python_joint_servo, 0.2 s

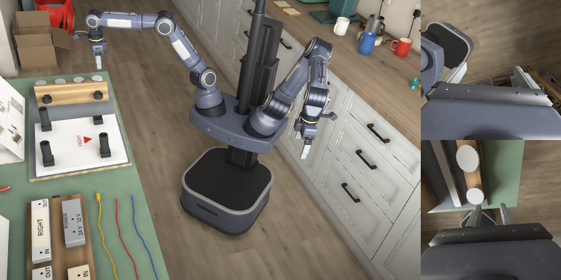R joints 23 23 -37 54 2 90 -16, 361 -613 937, 0 0 -100, -63 -77 0, 42. L joints 18 0 -1 89 -19 84 101, 356 416 947, 0 0 -100, 87 50 0, 110. Torso joints 334. Base. Camera 1572 633 1879, -70 -35 -63, -51 86 9
right.servo_j([0.403, 0.402, -0.641, 0.941, 0.038, 1.578, -0.278])
right.gripper.move(0.042)
left.servo_j([0.322, -0.002, -0.020, 1.557, -0.326, 1.469, 1.764])
left.gripper.move(0.110)
torso.move(0.334)
base.move(0.000, 0.000, 0.000)

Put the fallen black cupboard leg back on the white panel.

right.servo_j([0.404, 0.401, -0.642, 0.942, 0.039, 1.578, -0.280])
left.servo_j([0.322, -0.005, -0.019, 1.558, -0.327, 1.470, 1.764])
base.move(0.034, 0.035, 0.000)
